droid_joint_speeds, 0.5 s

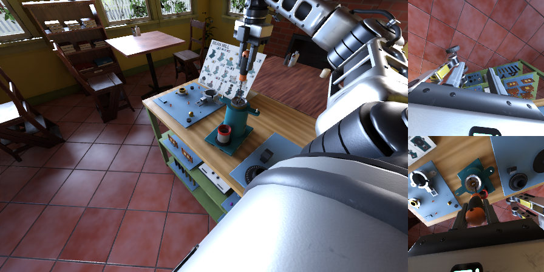R joints 102 77 -81 78 -91 110 -79, 403 -522 1131, 0 0 -100, -98 18 0, 33. L joints 69 62 -67 124 -96 99 -60, 359 240 1003, -1 0 -100, 87 -50 -1, 52. Torso joints 467. Base. Head -42 47. Camera 99 -53 1340, 51 -46 -73, -67 -74 0

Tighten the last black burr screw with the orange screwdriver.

[-0.03, 0.00, 0.04, 0.01, -0.02, 0.01, 1.37, 0.81, 0.00, 0.00, 0.00, 0.00, 0.00, 0.00, 0.00, 0.53, 0.001, 0.000, 0.000, 0.000, 0.00, 0.00]
